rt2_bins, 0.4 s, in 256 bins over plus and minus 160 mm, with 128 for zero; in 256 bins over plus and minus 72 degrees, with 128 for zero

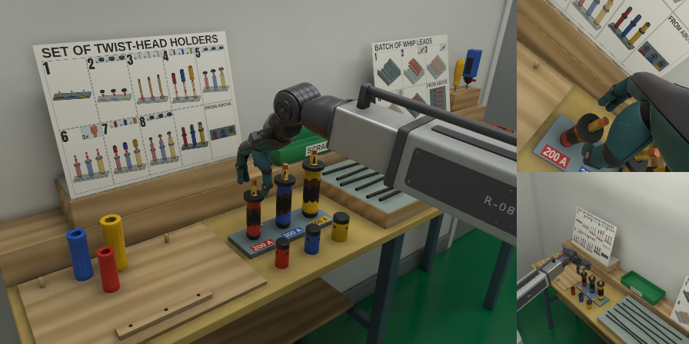R 733 4 156, -1 0 -100, 99 -13 -1, 60, tips 15 10 122, 24 85 123, 6 85 123, -9 32 78, -18 32 70. Base. Camera 145 581 572, 64 -64 -43, -71 -71 1

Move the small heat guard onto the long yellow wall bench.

0 129 128 112 128 128 127 89 128 128 128 128 128 128 128 128 128 128 128 128 128 128 128 128 128 128
